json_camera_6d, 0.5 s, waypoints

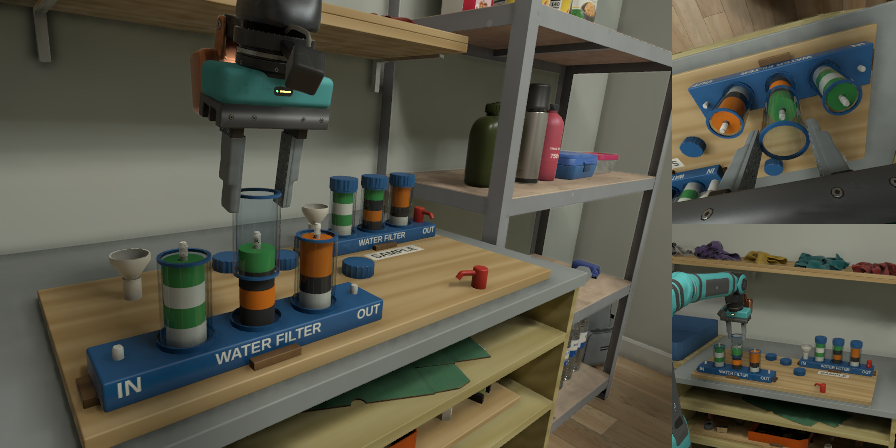R -78 -28 440, -17 90 39, -79 11 -61, 47. Camera 267, 5 -97 -25
{"arm": {"position": [-0.078, -0.028, 0.440], "rotation": [0.592, 0.412, -0.693, -0.788, 0.114, -0.605], "gripper": 0.047}}

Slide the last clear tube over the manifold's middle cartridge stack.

{"arm": {"position": [-0.081, 0.024, 0.453], "rotation": [0.597, 0.415, -0.687, -0.783, 0.115, -0.611], "gripper": 0.042}}
